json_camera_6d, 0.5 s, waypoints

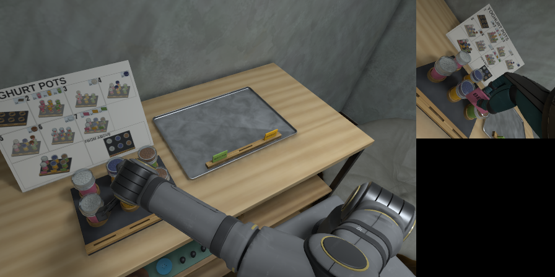R -178 114 649, 3 59 81, -50 -69 52, 0, tips 13 33 104, 18 45 105, 4 46 105. Base. Camera 738, 5 -68 -73
{"arm": {"position": [-0.178, 0.114, 0.649], "rotation": [-0.863, 0.424, -0.275, -0.504, -0.690, 0.519], "gripper": 0.000, "thumb": [0.013, 0.033, 0.104], "index": [0.018, 0.045, 0.105], "middle": [0.004, 0.046, 0.105]}, "base": [0.000, 0.000, 0.000]}

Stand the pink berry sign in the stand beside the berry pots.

{"arm": {"position": [-0.267, 0.196, 0.632], "rotation": [-0.860, 0.441, -0.257, -0.508, -0.690, 0.515], "gripper": 0.000, "thumb": [0.014, 0.042, 0.101], "index": [0.018, 0.040, 0.103], "middle": [0.004, 0.042, 0.102]}, "base": [0.000, 0.000, 0.000]}
